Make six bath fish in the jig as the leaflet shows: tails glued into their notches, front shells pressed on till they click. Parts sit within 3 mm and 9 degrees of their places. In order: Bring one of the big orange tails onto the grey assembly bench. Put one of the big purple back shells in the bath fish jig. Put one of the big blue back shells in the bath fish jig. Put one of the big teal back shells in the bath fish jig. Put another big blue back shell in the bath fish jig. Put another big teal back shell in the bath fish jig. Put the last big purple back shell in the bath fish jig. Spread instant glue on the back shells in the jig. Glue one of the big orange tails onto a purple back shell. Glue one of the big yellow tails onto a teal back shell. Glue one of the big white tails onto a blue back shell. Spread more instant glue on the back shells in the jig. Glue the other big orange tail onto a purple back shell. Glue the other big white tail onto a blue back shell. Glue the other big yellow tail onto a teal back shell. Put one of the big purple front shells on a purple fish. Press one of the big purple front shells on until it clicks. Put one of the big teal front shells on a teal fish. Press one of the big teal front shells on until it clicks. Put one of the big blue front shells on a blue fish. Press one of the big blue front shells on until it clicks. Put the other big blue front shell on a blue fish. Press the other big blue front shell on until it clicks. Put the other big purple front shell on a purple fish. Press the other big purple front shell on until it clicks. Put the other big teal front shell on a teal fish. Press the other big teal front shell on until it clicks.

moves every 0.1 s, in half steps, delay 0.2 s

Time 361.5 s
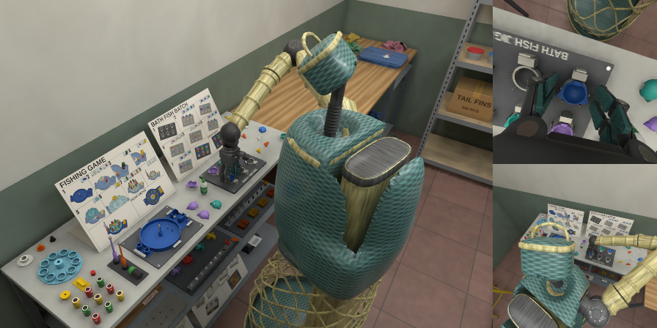C537 R494772584500600500445500417068e564657665

hold
R500488500
R503476501
R510466513500498500500e529482506
R523464533500496500503e552484513
R542468560500494500500e587486525
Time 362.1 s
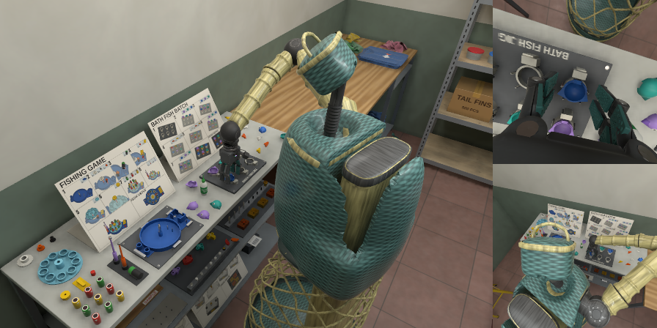C537 R494769584500600500445500417068e565655665

R559474582500490500500e617494533
R566484592500488500500e627502532
R566494592500486500500e625510526
R566500592501484497500e624514520
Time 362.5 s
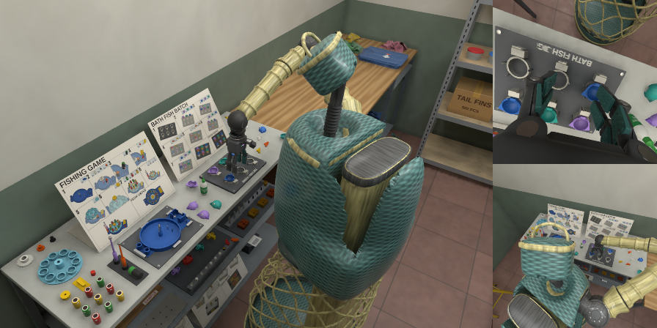C537 R503762597500600500449500414071e584652670

R567500594501484497500e626518513
R567500594502484499500e626520507
R567500594502484499500e624522501
R567500594502484499500e620524494
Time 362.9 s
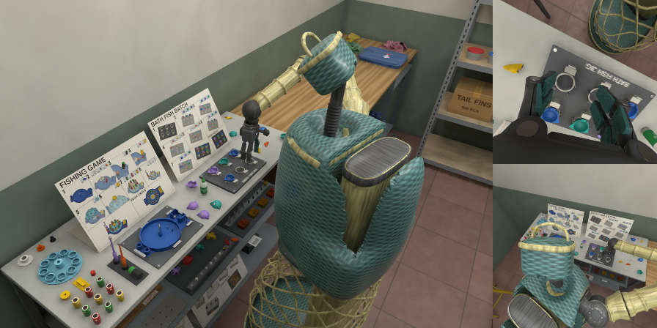C537 R516761615500600499458499409071e613656675

R567500594502484499500e615524487
R567500594501484497500e610530485
R569502594501484497500e603534481
R567500594502486499500e597532476
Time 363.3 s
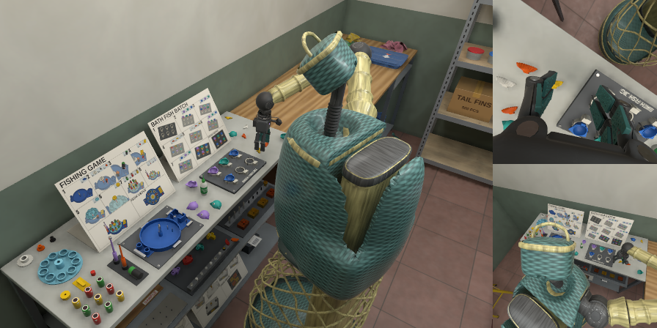C537 R533761639499600499471499404071e641661673

R567500594502486499500e592534473
R567504594501486497500e578534474
R563508589501488497500e566532475
R553514576502490499500e552530480
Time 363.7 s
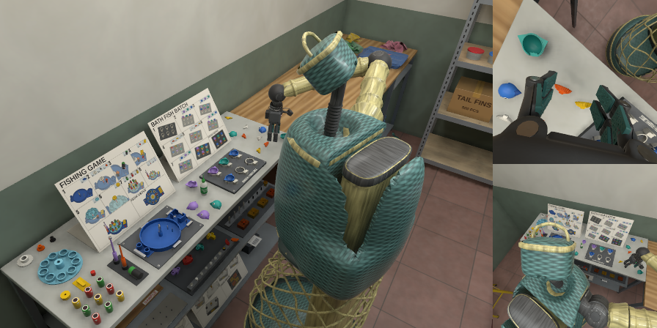C537 R548761659499600499483499401071e664669668

R541518558502492499500e533522485
R527516540e519514492
R513512523501498497500e508508498
R505506511
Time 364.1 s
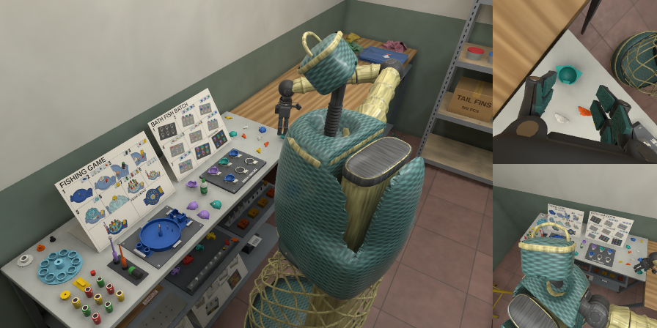C537 R560764676499600499491499400071e676676663

R503502501502500499500
R499498498
hold
hold
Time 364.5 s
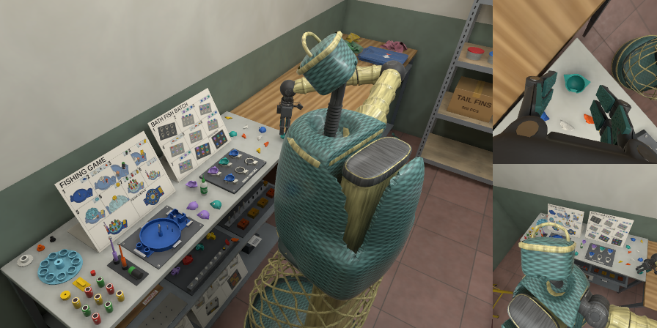C537 R562766679500600499492499400071e677677663

hold
R499516498500498500500
R501532497500496500500
R500534500
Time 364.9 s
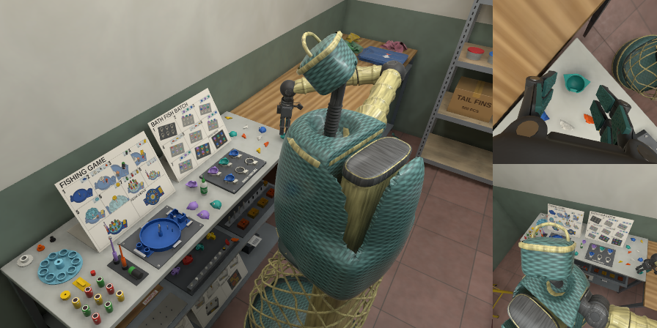C537 R562766679500600500492500400071e677677663

R500528500
R499520498
R499512498
hold
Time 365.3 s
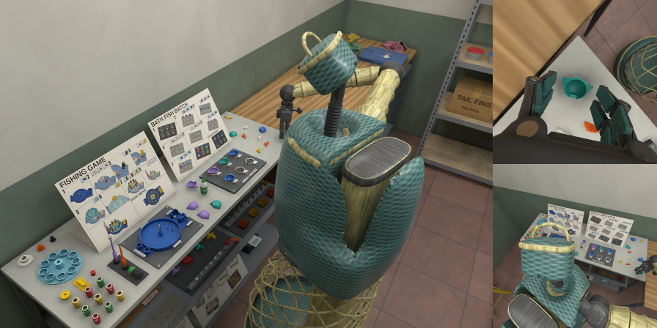C537 R562773679500600500494500400071e676678664

R500500500
R500500500500500500481
hold
hold
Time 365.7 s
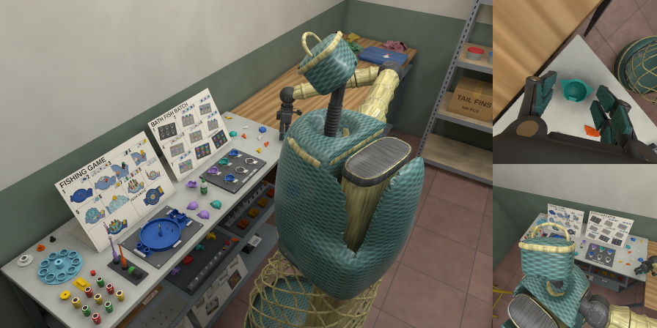C537 R562775679500600500493500400071e675678664

hold
hold
R499498498502500499493
hold
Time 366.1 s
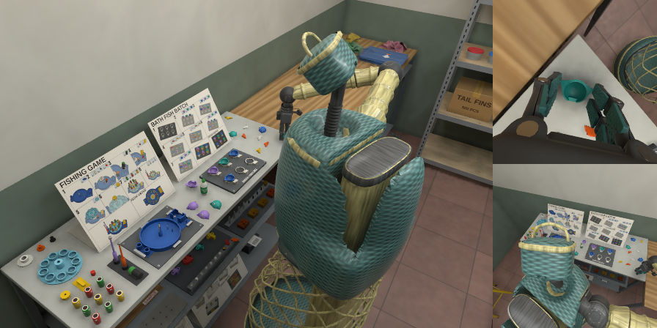C537 R562775679500600499494499400057e675678664

R499498498500500500500
hold
hold
R498488501
R497474499500498500500
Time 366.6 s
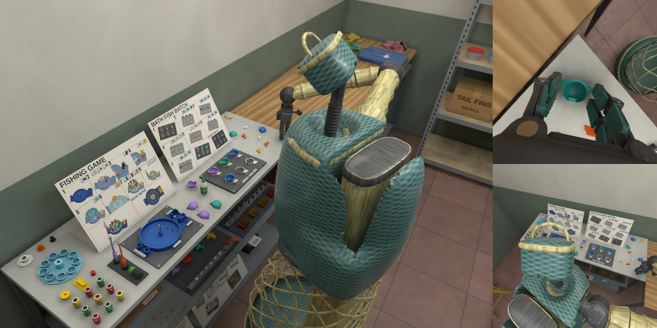C537 R562775679500600500494500400057e675678664

R493458490500490500500
R485446479500478500500e499488498
R475446466500456500500e490488503
R464458452500436500500
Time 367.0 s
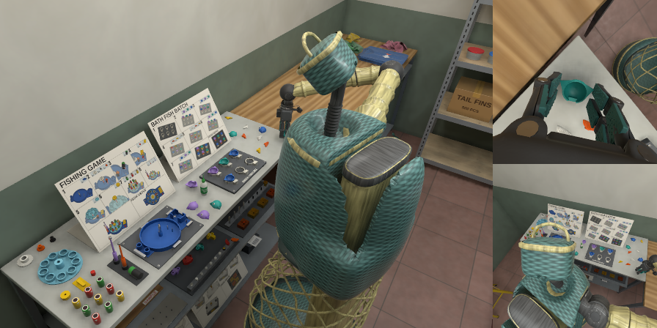C537 R562771679500600500495500400057e676677663

R460474445499426498500
R455484443500424500500
R454492441498426501500e455480518
R457496442498426501500e449484518
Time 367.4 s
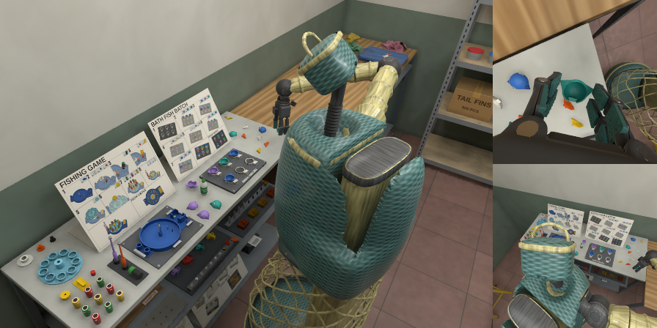C537 R555760669500600500540500408057e671672665

R459500442498426501500e447482517
R457500444498426501500e447480517
R457498444500426500500e442482516
R459500444501426502500e443484513
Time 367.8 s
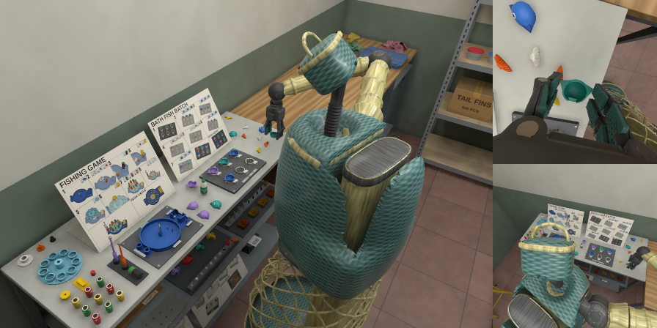C537 R545759656501600500584500446057e660668669

R457500444499426503500e441484512
R457498442498426501500e437484513
R456500440498426501500e435486512
R454502441498426501500e428488510
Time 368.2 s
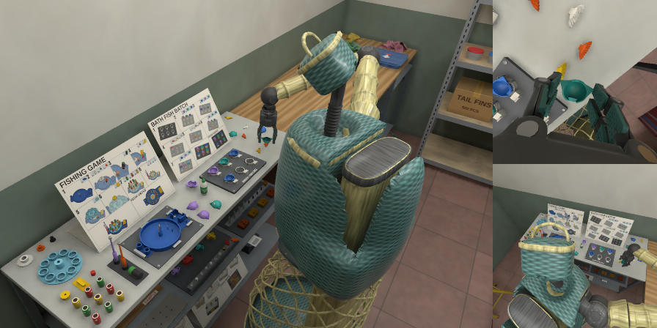C537 R536759644500600500600500501057e646663673

R454504439500426500500e423488509
R456508438501430502500e420492506
R460512445498440501500e428498506
R467514456498452501500e440502504
